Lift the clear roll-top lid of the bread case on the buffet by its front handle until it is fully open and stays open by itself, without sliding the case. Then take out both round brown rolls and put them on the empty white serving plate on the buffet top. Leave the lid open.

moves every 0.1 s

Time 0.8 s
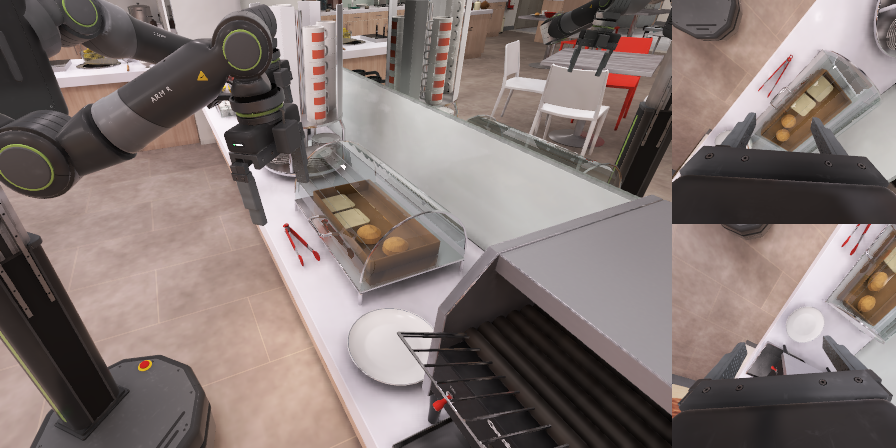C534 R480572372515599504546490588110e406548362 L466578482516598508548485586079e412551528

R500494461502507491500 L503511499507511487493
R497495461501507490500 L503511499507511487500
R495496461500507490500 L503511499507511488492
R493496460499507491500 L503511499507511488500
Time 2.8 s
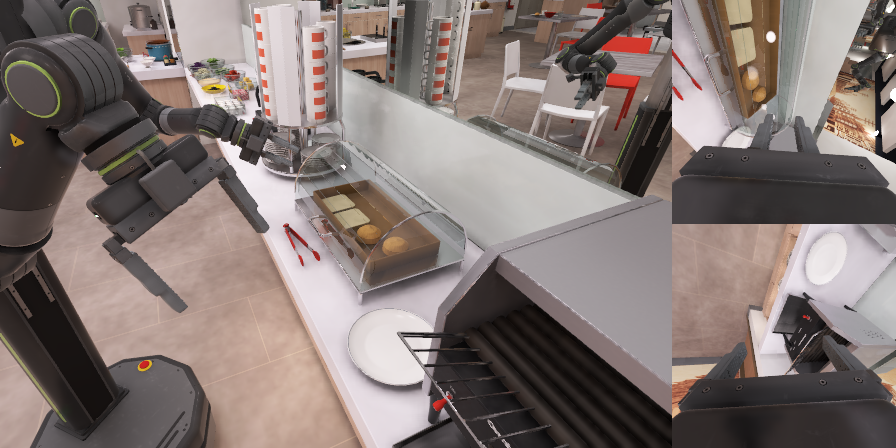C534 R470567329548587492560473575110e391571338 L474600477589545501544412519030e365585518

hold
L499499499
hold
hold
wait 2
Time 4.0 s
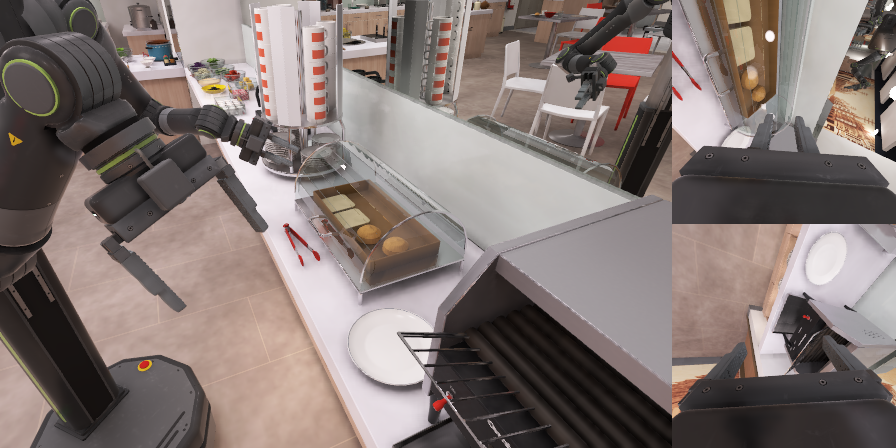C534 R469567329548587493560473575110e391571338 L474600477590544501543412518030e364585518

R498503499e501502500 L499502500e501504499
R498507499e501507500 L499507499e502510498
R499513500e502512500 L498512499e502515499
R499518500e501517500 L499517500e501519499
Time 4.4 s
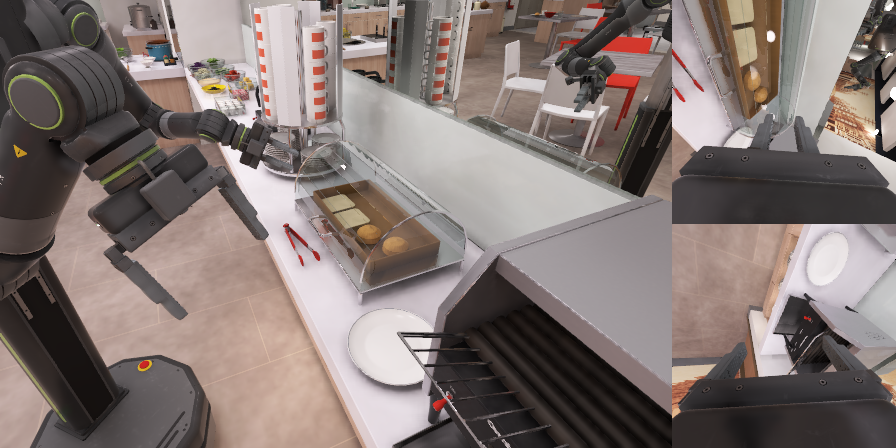C534 R469571329548587492560473575110e391574338 L474604477590544501543412518030e364588518

R498522499e500520501 L499522500e500522497
R498524499e499522501 L499524499e499524495
R498521499e500520501 L498521499e500523497
R498519500e501518500 L498518499e501521499
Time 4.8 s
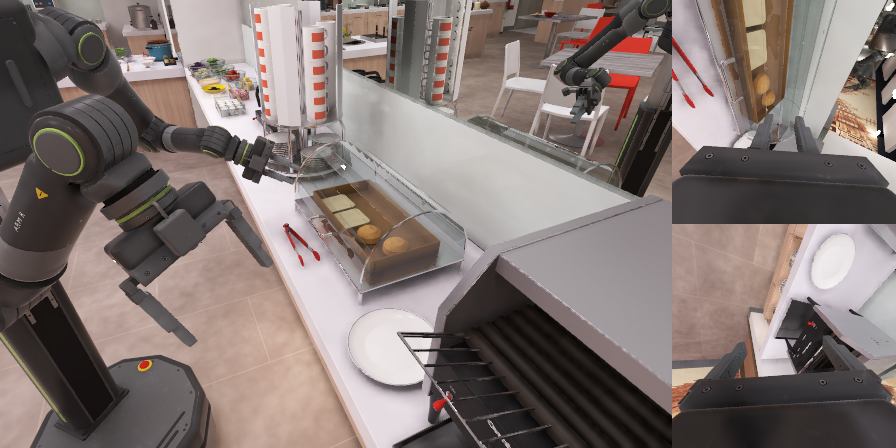C534 R469581329548587492560473575110e390584338 L474614477590544501543412518030e364598517

R498519500e501518500 L498518500e501520499
R498518499e501518500 L499518500e502520499
R499517499e502517499 L499517500e502520500
R499518499e502518500 L499517499e502520500
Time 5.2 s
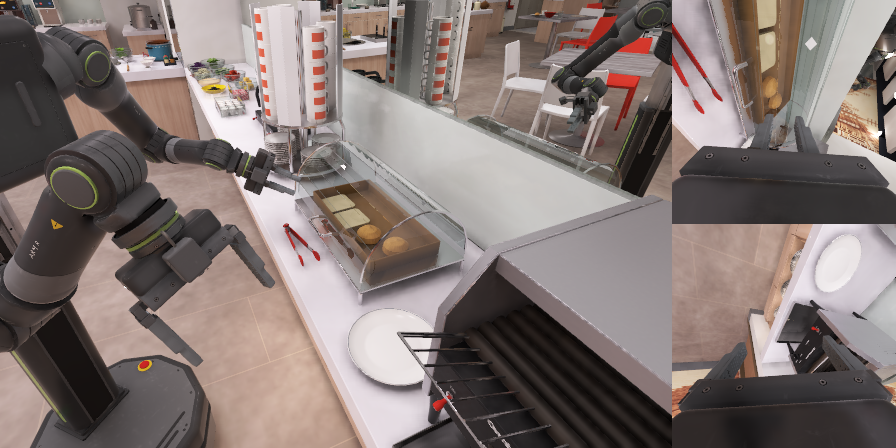C534 R469589329549587492560473575110e390592338 L474623477590544501543412518030e364606517

R498520499e501519500 L499519499e501521498
R498518500e501518500 L499518499e501520499
R498516500e502517500 L498517500e502519500
R499517500e502518500 L498517500e502520500
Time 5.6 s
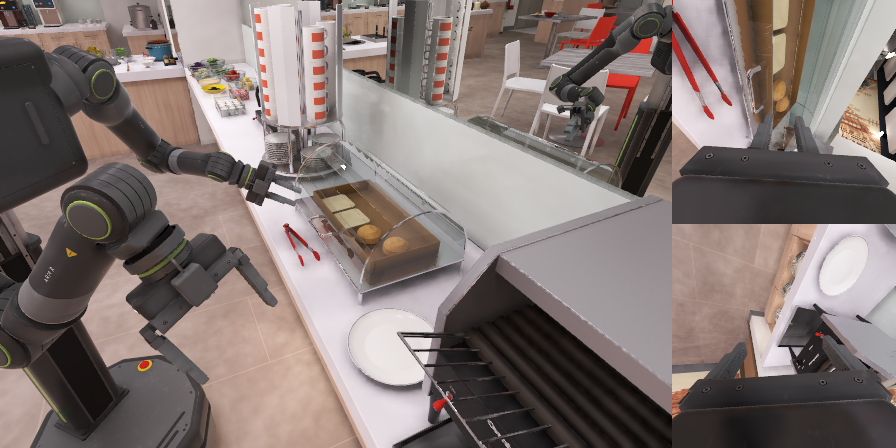C534 R469598329548587492560473575110e390601338 L474631477590544501543412518030e364615517

R499520499e501519500 L499520500e501522498
R498520499e501519500 L499519499e501521498
R498518499e501518500 L499517499e502520499
R498517499e502518500 L499516500e502519500
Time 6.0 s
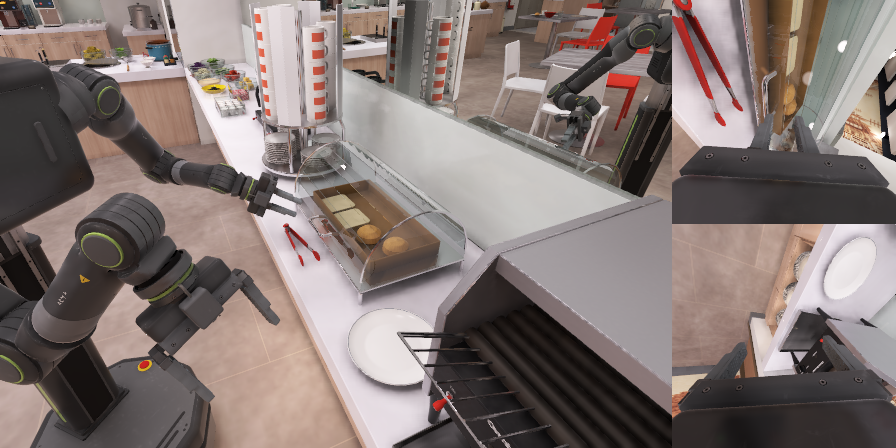C534 R469607329548587492560473575110e390610338 L474640477590544501543412518030e364624517

R499518499e501518500 L499517500e502520500
R499519500e501518500 L498518499e501521499
R499517500e502517500 L499517499e502520500
R498512500e504514499 L499512500e504517503
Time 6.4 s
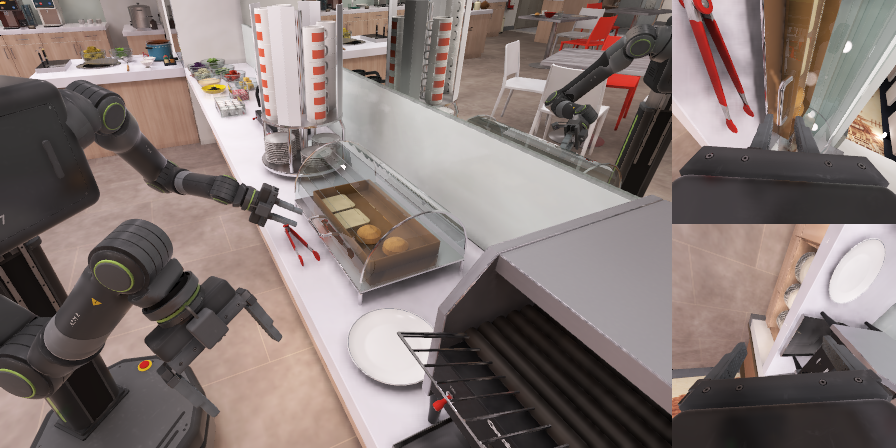C534 R469615329548587492560473575110e390618338 L474648477590544501543412518030e364632517

R498506499e503508499 L499506500e504511502
hold
hold
hold
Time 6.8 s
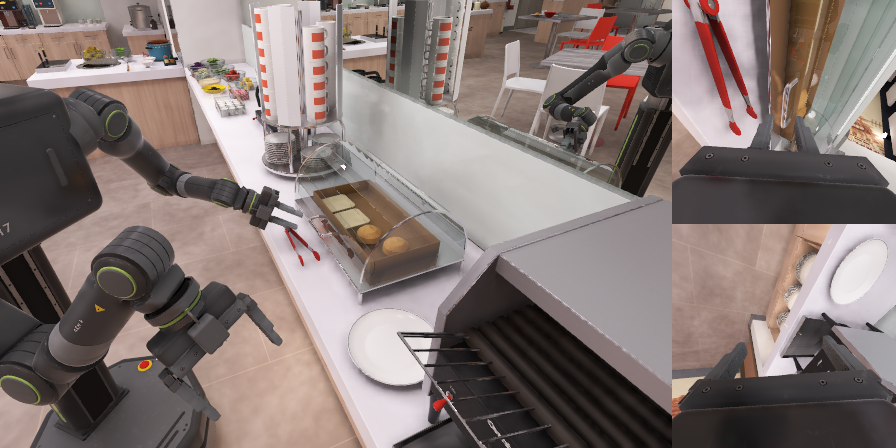C534 R469617329548587492560473575110e391620338 L474650477590544501543412518030e365635518

hold
hold
L504502499500500499497
L511504498
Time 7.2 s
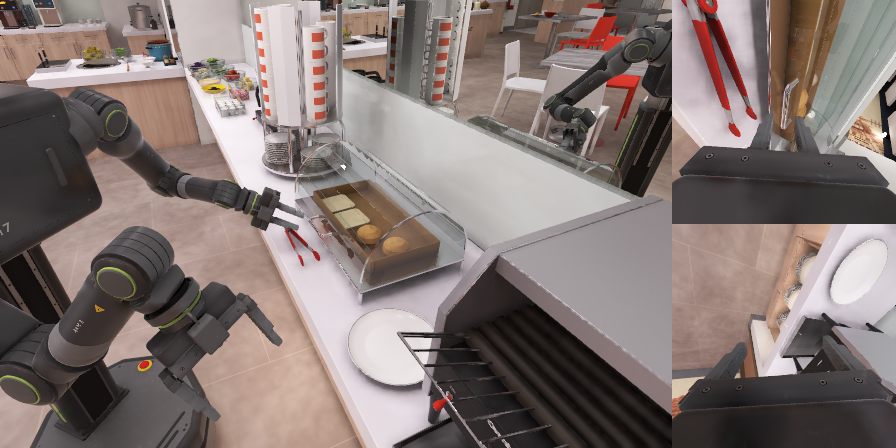C534 R469617329548587493560473575110e391621338 L475651477590544501543411518030e365635517

L517506497500499500500
L521509497
L520509498
L516507500
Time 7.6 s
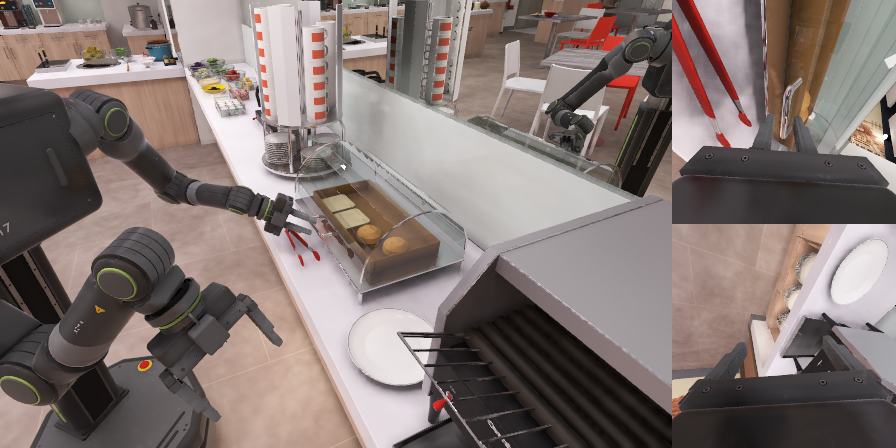C534 R469617329548587493560473575110e391621338 L485655476590544502543412519027e371639512

L512505500
L508503500
L503501500
L500500500500500500497
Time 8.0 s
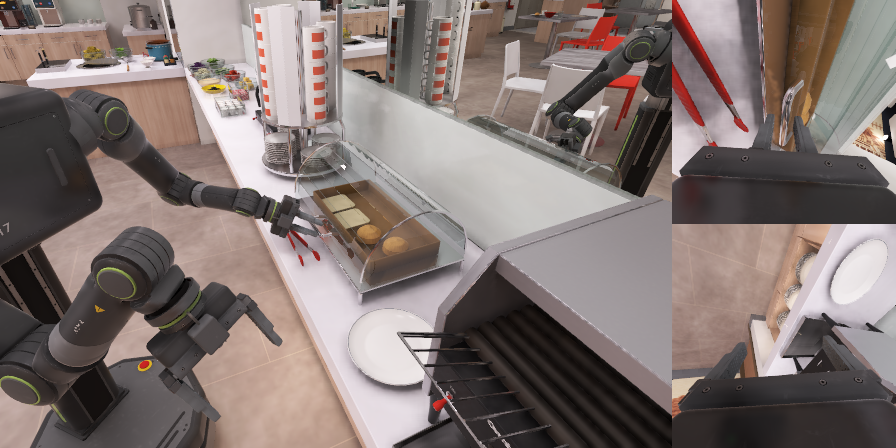C534 R469617329548587493560473575110e391621338 L488656476590544502543412519027e374639510

hold
hold
hold
hold
L499499500500500500497
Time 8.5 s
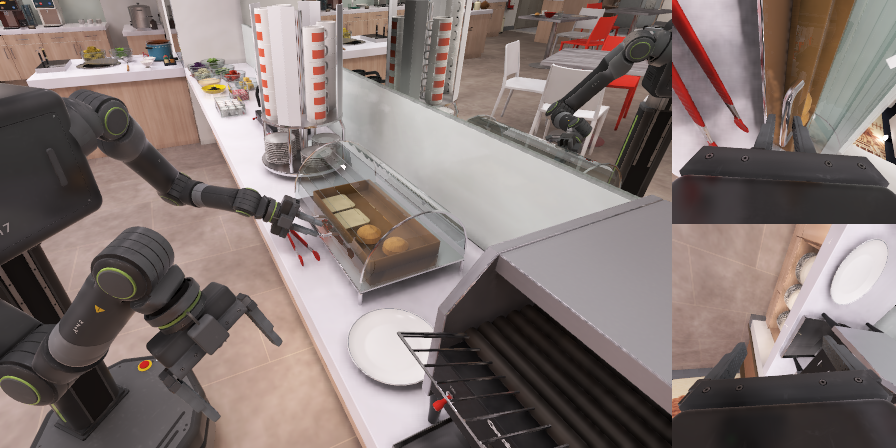C534 R469617329548587493560473575110e391621338 L488657476590544502543412519024e375639510

hold
L499499499500500499497
hold
L498499500500500500497
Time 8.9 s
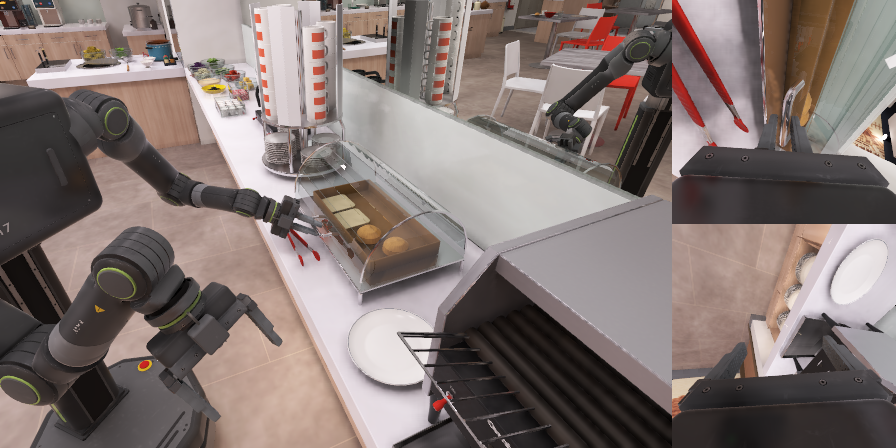C534 R469617329548587493560473575110e391621338 L488657476590544502542411519018e374640510

hold
L499498500500500500497
hold
L499499499500500500497
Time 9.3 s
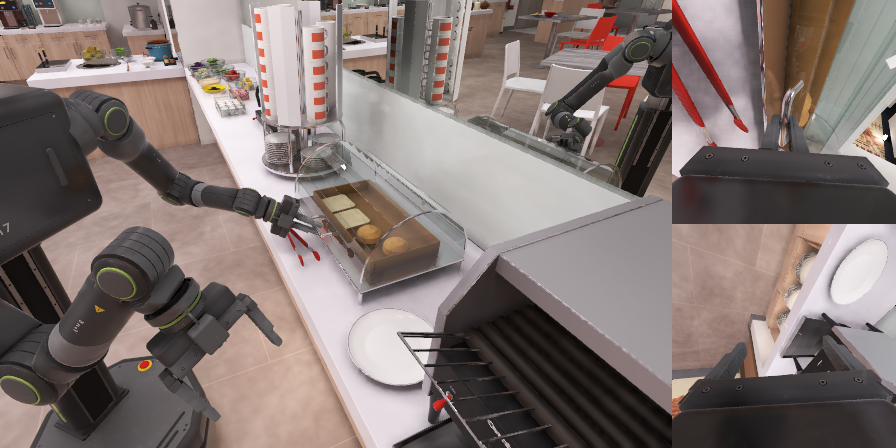C534 R469617329548587492560473575110e391621338 L488656477590544502543412519012e374639511

hold
L499499499500500500497
hold
hold
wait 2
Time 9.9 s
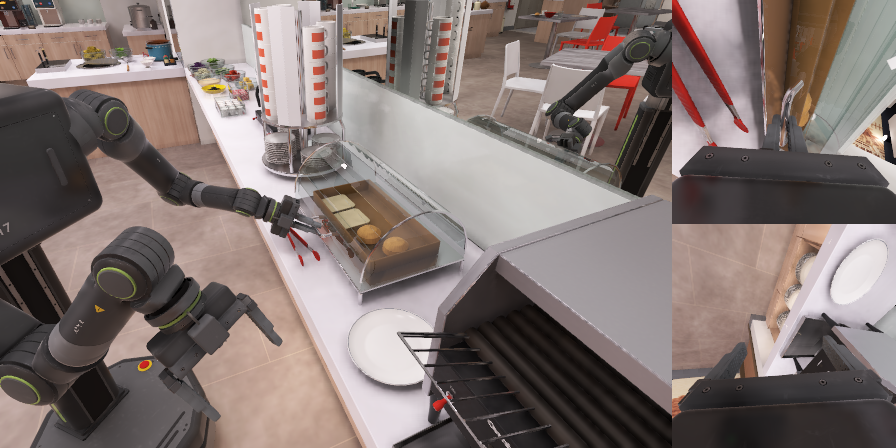C534 R469617329548587493560473575110e391621338 L488657477590544502543412519010e374639510

L499493499500500501500
L501485500499500503500
L504473501497500506500
L507464502496500508500
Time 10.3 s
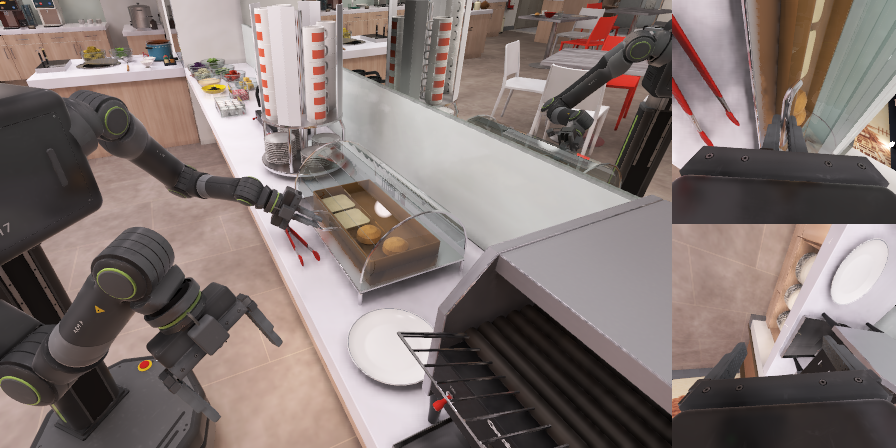C534 R469617328548587492560473575110e391621338 L489649477586551501549416522010e379635515

L511461504496500509500
L515461506496500510507
L519461508496500510500
L522463509495500510500
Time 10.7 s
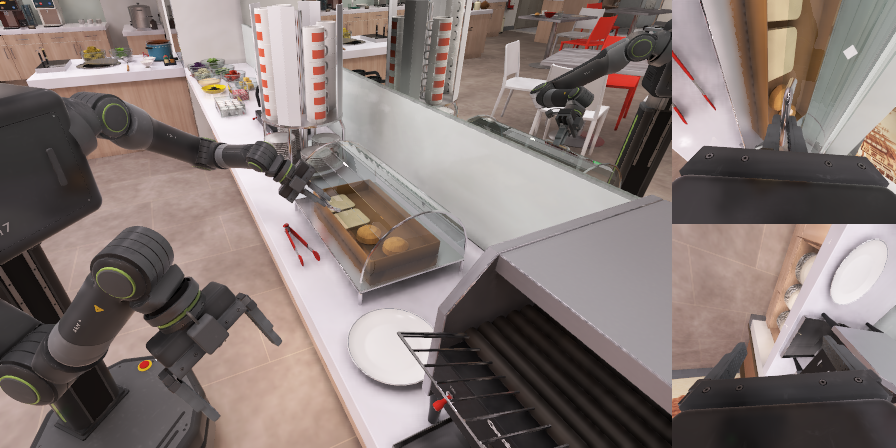C534 R469617329549587492560473575110e391621338 L496633480577564497562427528010e396617526

L525467511495500510500
L528470512496500510500
L530473514496500510500
L530477514495499510500
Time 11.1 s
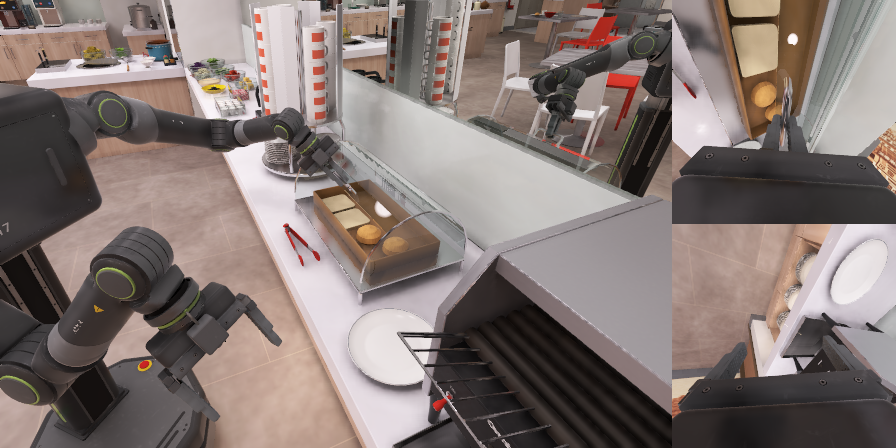C534 R469617328549587492560473575110e391621338 L508621485565575491573440532010e411603527

L528482513496499508500
L525486512497499507500
L520490510497499506500
L516492508497499504500
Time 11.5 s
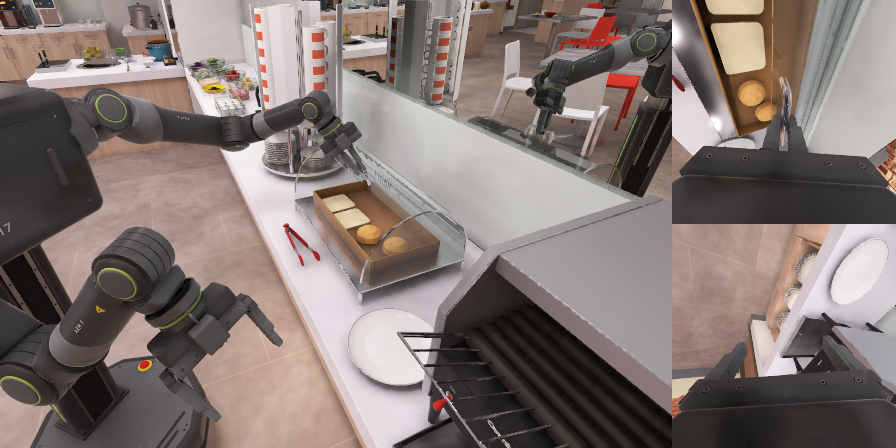C534 R469617329548587492560473575110e391621338 L519617490556582487580451535010e423599520

L510494505499499502500
L505495503500499502500
L502496501
L501496501500500499500
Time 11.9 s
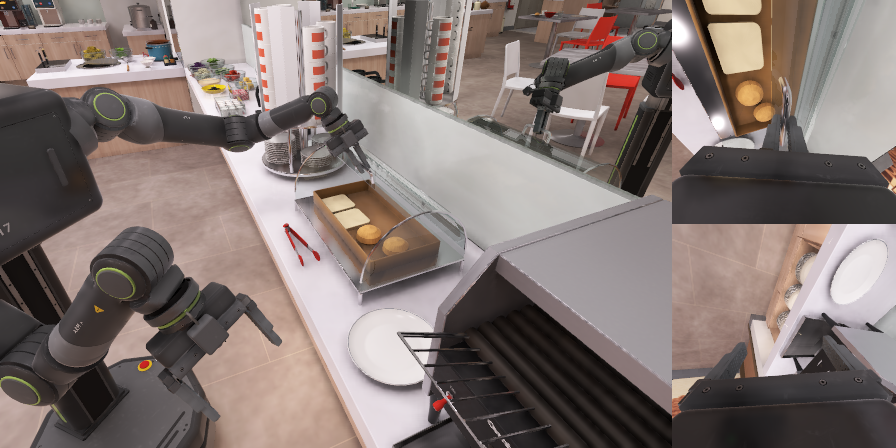C534 R469617329549587493560473575110e391621338 L521616491553584486582454535010e427598517

hold
hold
L501496501500499498514
hold
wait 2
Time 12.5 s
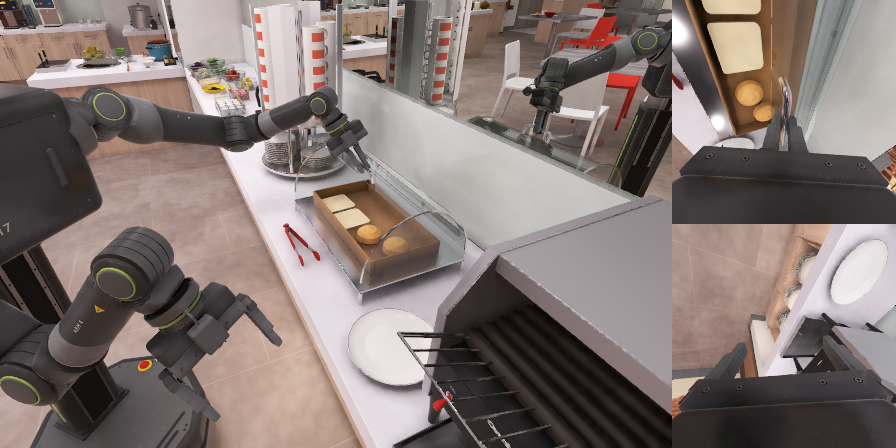C534 R469617329548587493560473575110e391621338 L521616491553583486581454536011e426598517

hold
L498499500
L497499500500500500500
hold
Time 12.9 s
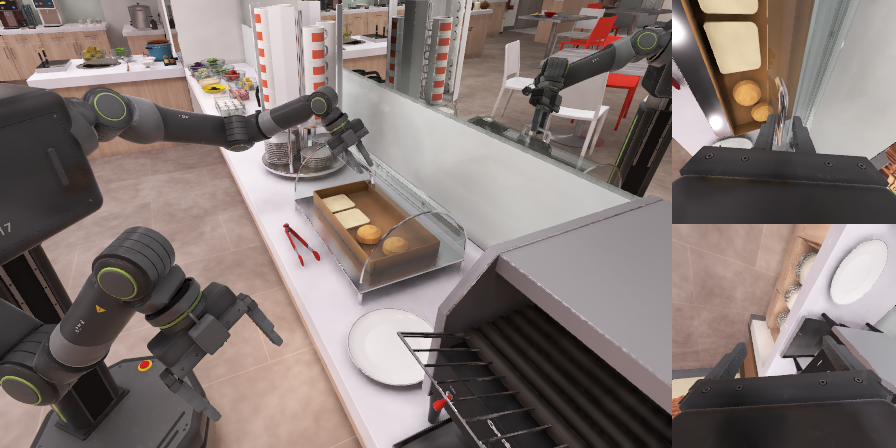C534 R469617329549587493560473575110e391621338 L522616491554583486581453536024e426597517

hold
hold
L497495500500500500503
L494491500500500500509
L490487500499499499500
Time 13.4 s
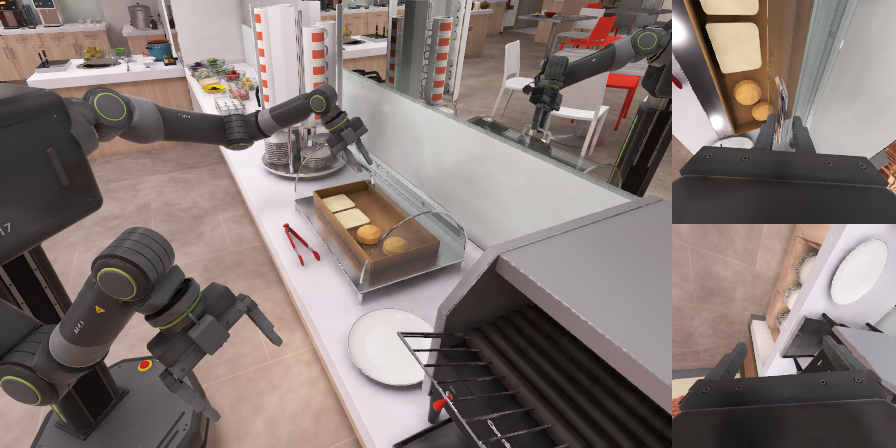C534 R469617329548587493560473575110e391621338 L521614491554583486581454536024e426596518

L488485501498497499517
L487484500497495499500
L488485497495493499518
L490490494493491499500
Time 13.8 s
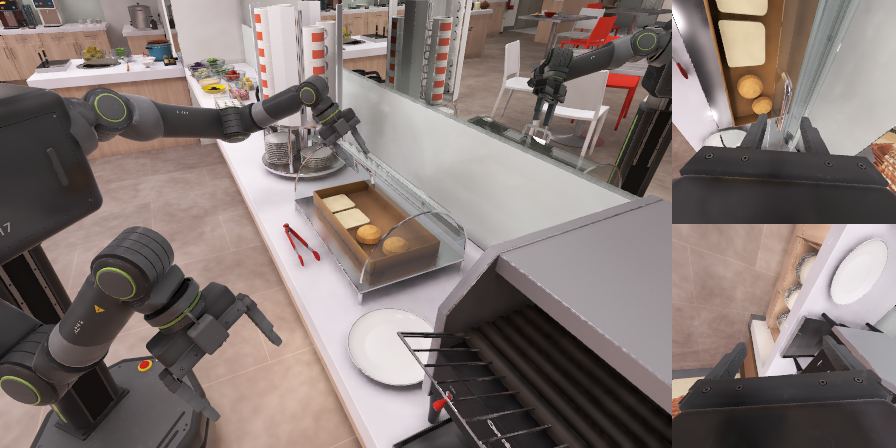C534 R469617329548587493560473575110e391621337 L516608491556582486577454544049e423592523

L492494493491489499509
L493497492490487498500
L494499491490486498508
L495499491490485498500
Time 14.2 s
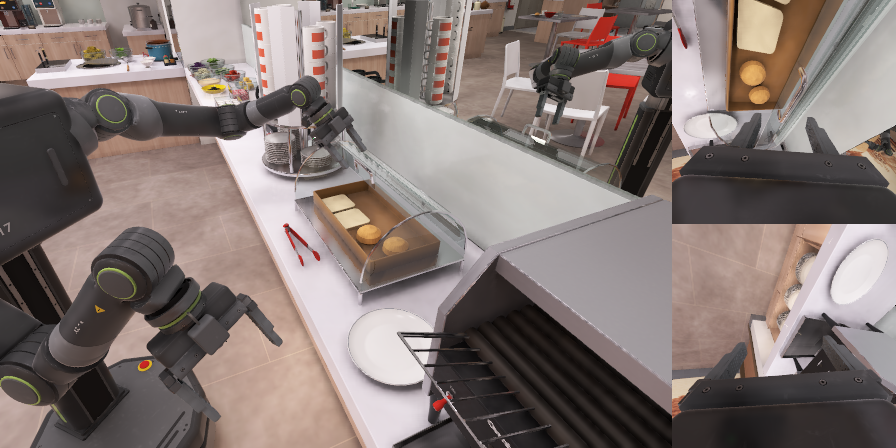C534 R469617329548587493560473575110e391621337 L514607488561578486565461565066e420592526

L495500491490485498508
L495500490490486497500
L494499491490486497508
L494499492490486498500
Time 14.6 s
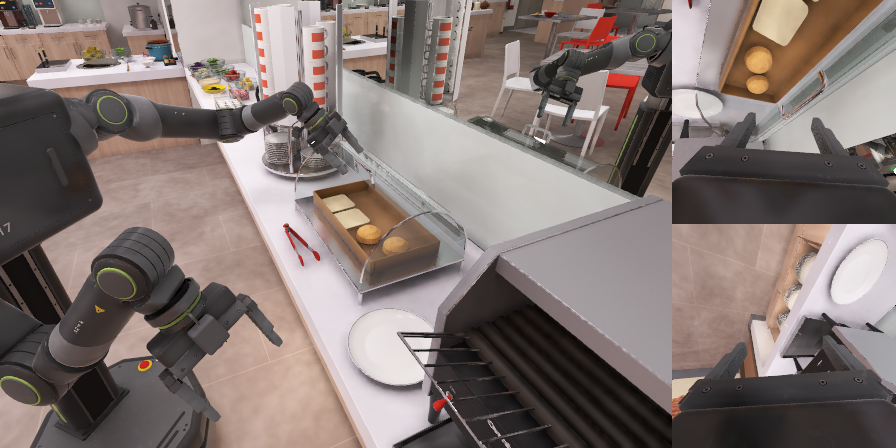C534 R469617329548587492560473575110e391621337 L512607484566574489547470583082e418595526

L495500491489486498508
L495500491489486498500
L494500491490486498508
L494500491490485498500
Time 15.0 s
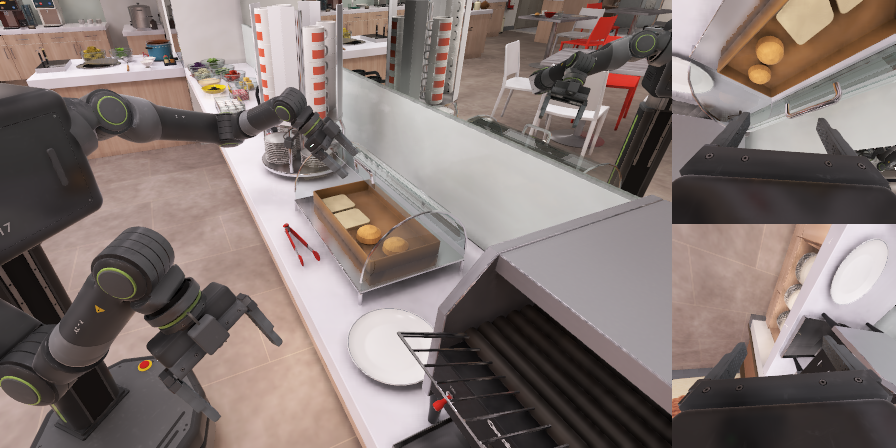C534 R469617329548587492560473575110e391621338 L510607480570570492527484595098e418598525

L494500491490485498504
L495499492490486498500
L495499492490487498500
L495500494492489498500
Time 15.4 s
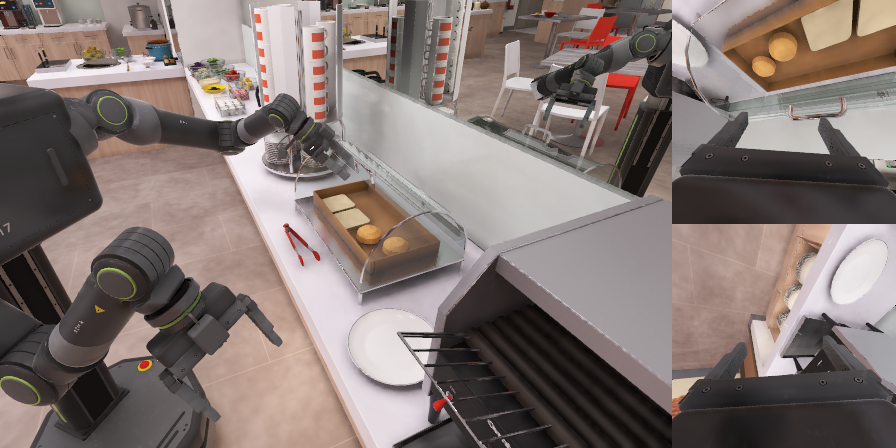C534 R469617329548587492560473575110e391621338 L508608477574568497505499600102e418603521

L496500495494492499500
L496499496496494499500
L497499497497496499500
hold
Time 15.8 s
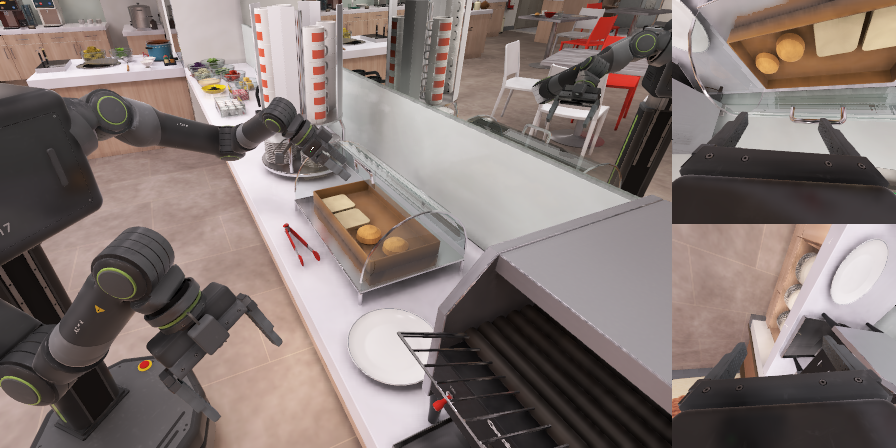C534 R469617329548587493560473575110e391621338 L507608475575566500495507600102e419606519

hold
hold
R499501500 L498500500
R499506500e502505500 L498505499e502509496
R498512499e502512500 L499511499e503517496
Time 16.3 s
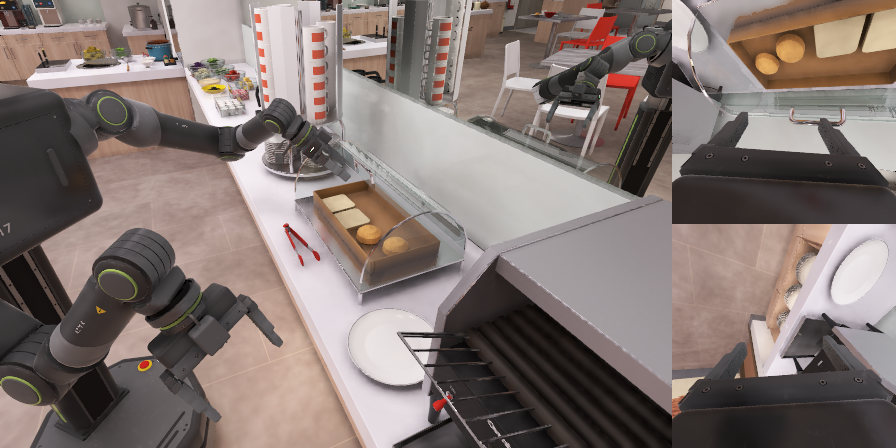C534 R469618329549587492560473575110e391622338 L507610475575566500494507600102e419607519

R499518499e501518500 L499517500e503522496
R499522499e500521501 L499522500e501525496
R498526500e499523502 L498525500e499527496
R498523500e500521501 L498522500e500525496
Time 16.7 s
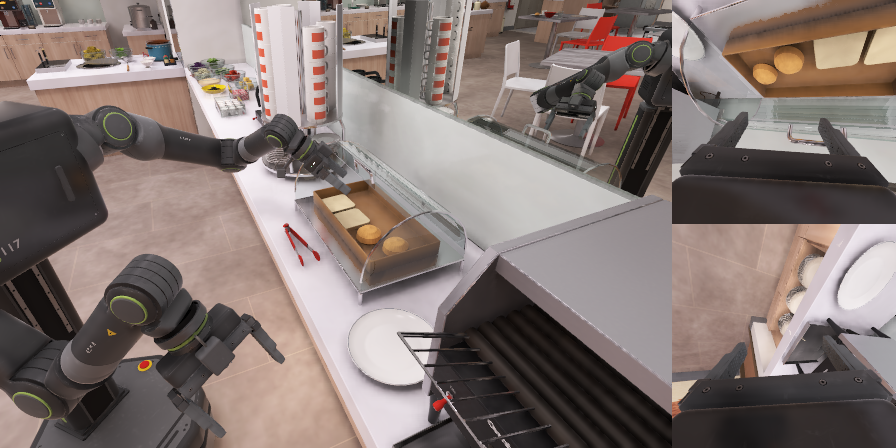C534 R469629329548587492560473575110e390632338 L507620475575567500494507600102e418617519

R498521499e501520500 L498520499e501524496
R499519499e501519500 L499519499e502524496
R499519499e502519500 L499519499e502523496
R499518500e502518500 L499518500e502522497
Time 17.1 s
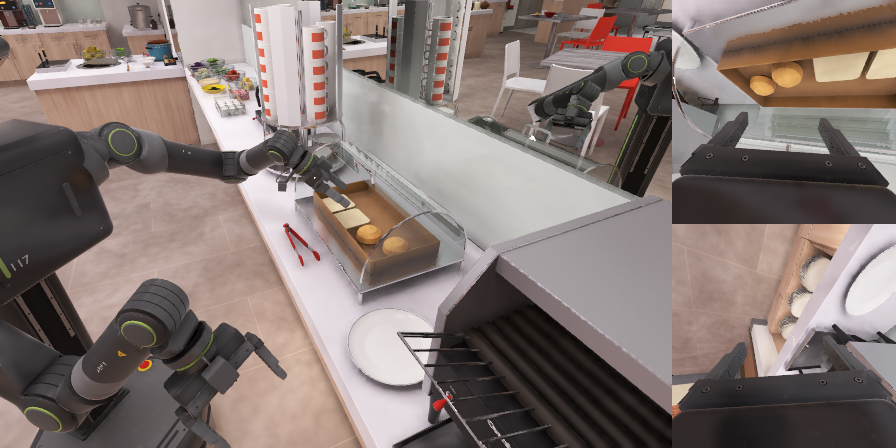C534 R469638329549587492560473575110e390641338 L508629475575566500494507600102e418627519

R498519500e501519500 L498518500e502522497
R498520500e501520501 L498519500e501523497
R499520499e501519500 L498519500e502523497
R499519499e501519500 L499519500e502523496
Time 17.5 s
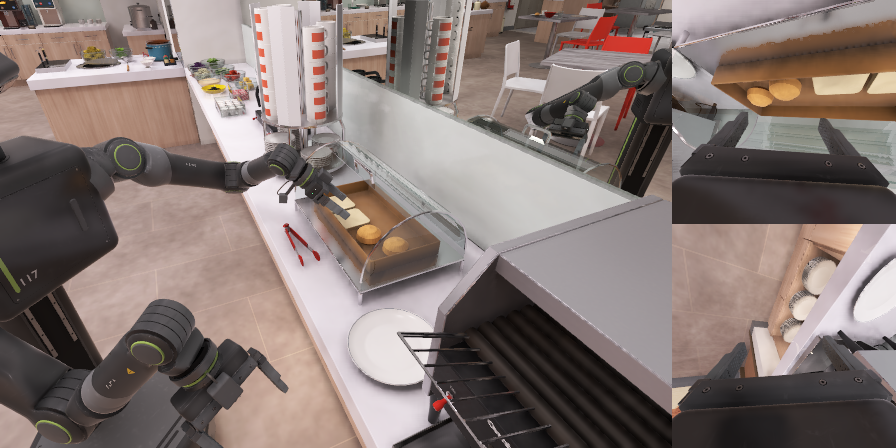C534 R469647329548587492560473575110e390650338 L507638475575566500494507600102e418636519

R499516499e503517499 L499515499e503520497
R498510500e504512499 L499509499e504515497
hold
L498499500
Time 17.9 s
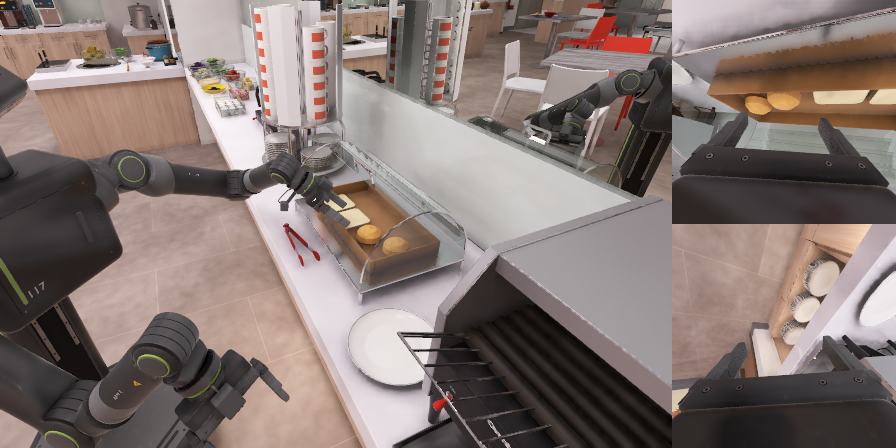C534 R469652329548587492560473575110e391656338 L508643475575567500495507600102e419641519

hold
hold
hold
L506507500
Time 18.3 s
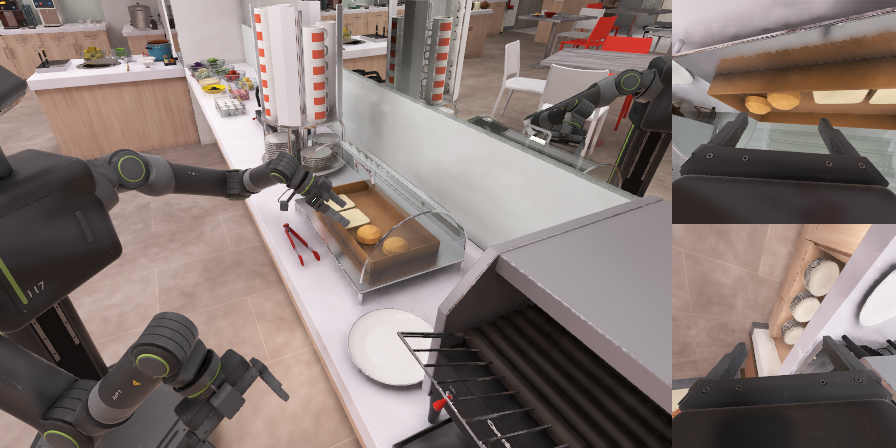C534 R469652329548587492560473575110e391656338 L508643475575566500495507600102e419641519

L515514500
L524522499
L530526499500499500500
L528525499
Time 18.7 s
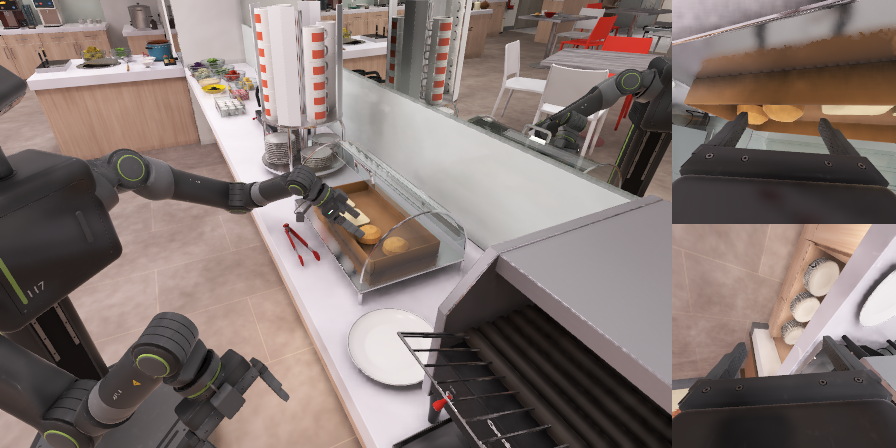C534 R469652329548587492560473575110e391656338 L520654475574567500494507600102e422648510

L523521499501500500500
L516515500
L510509500
L504503500
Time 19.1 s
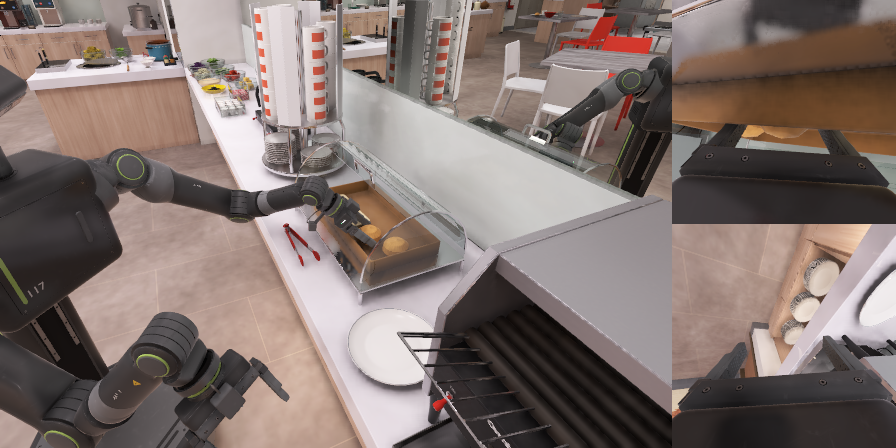C534 R469652329549587492560473575110e391656338 L526661475574567500494506600102e424652504

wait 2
L498499500500500500460
L498499500500500500460
L499499500500500500460
hold
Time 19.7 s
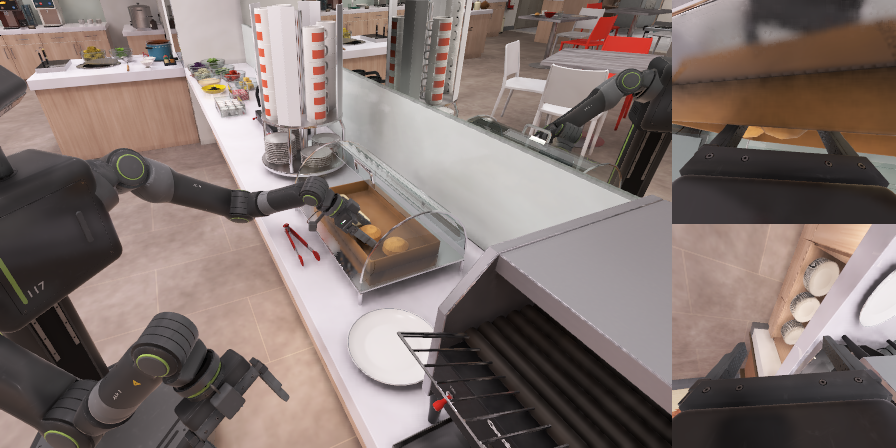C534 R469652329548587493560473575110e391656338 L526661475574567500494506600091e424652503

L499498499500500500468
hold
hold
hold
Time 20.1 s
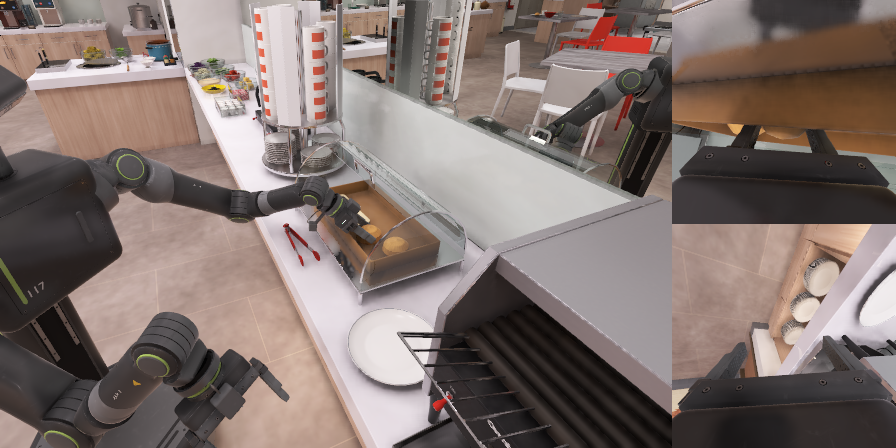C534 R469652329548587493560473575110e391656338 L526660475574567500494506600062e424652503

hold
hold
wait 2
L497494500
L496489500
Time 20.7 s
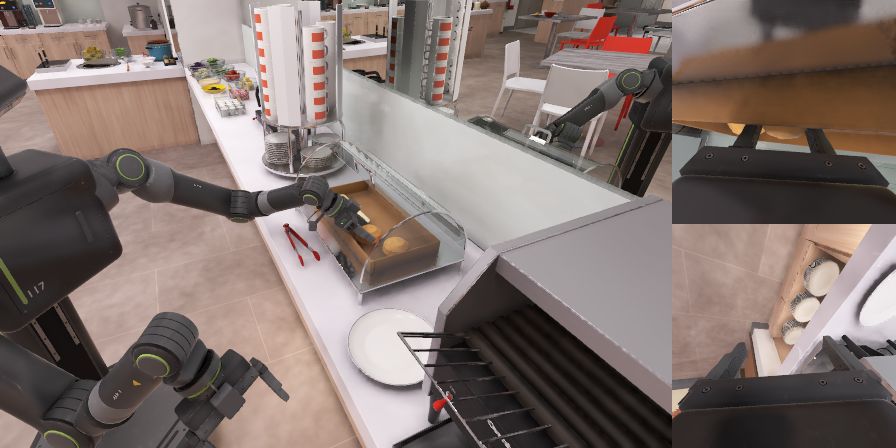C534 R469652329548587493560473575110e391656338 L526660475574567500494506600059e424651504

L495482500
L493478499
R499499499 L490476499
L486475499
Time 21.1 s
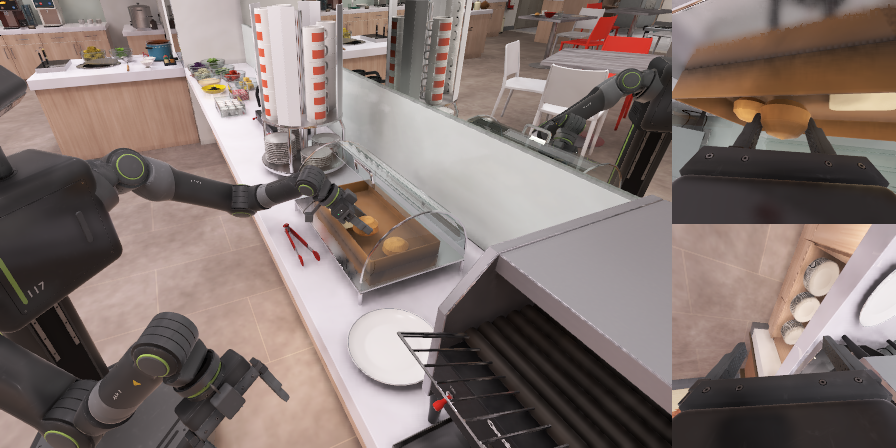C534 R469652329548587493560473575110e391656338 L523651475574567500494506600059e425648506

L479473499
L473473500
L476477500
L482483499
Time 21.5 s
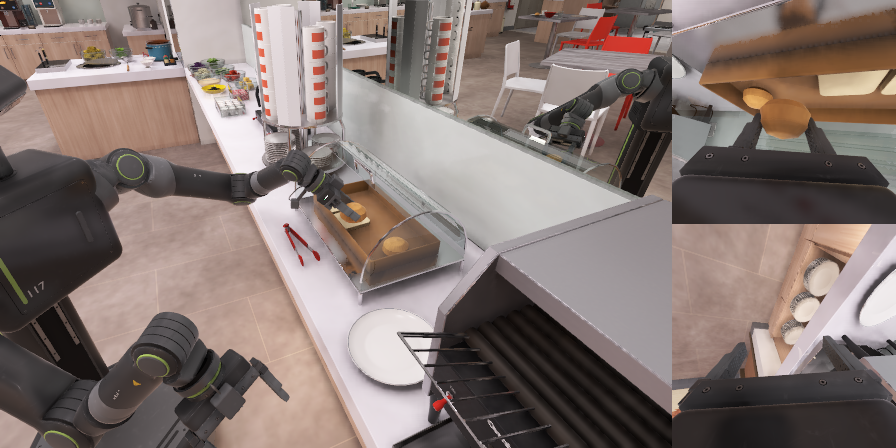C534 R469652329549587493560473575110e391656338 L514641475574567500494506600059e424641514

L490491499
hold
hold
L497499494500502499500
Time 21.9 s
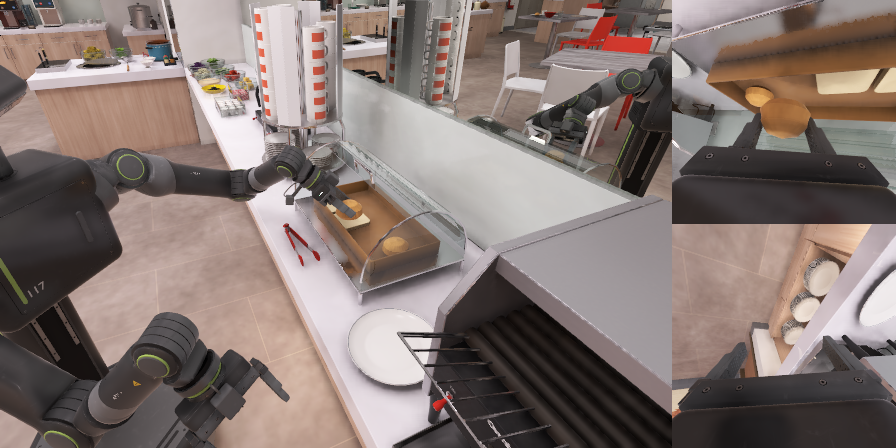C534 R469652329548587493560473575110e391656338 L512639475574567500494506600059e424640515

L495498487500504499500
L492497477500506499500
L490497467500508499500
L488499457500511499500
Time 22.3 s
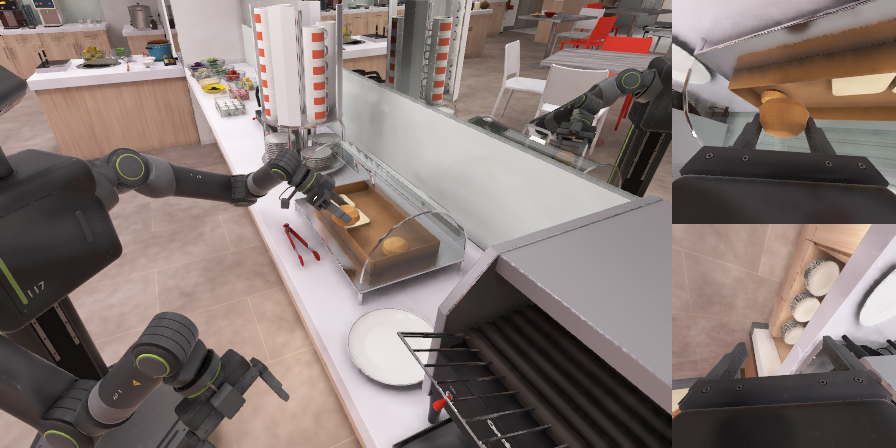C534 R469652329548587492560473575110e391656338 L509638465575566494503506600059e425643511

L487499450500512499500
L486500447500511499500
L487502446500510499500
L490503446500508499500
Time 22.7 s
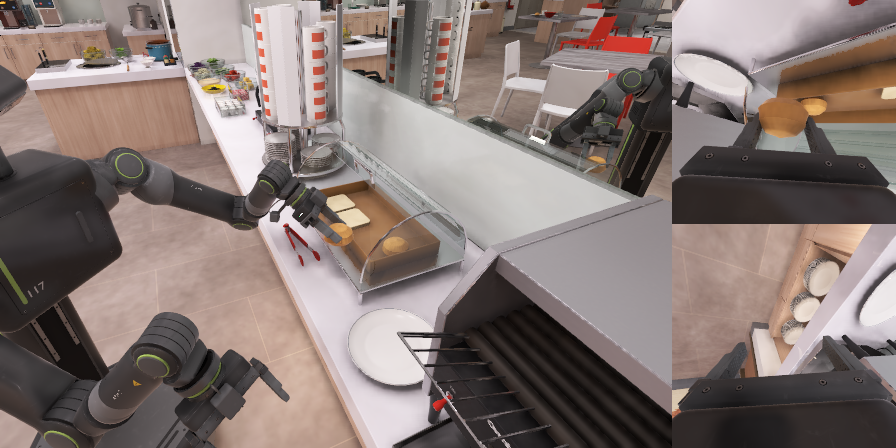C534 R469652329548587492560473575110e391656338 L503639442573565481520506598059e429654492

L493504447500507500500
L497505447500505500500
L503506448500504500500
L509506450
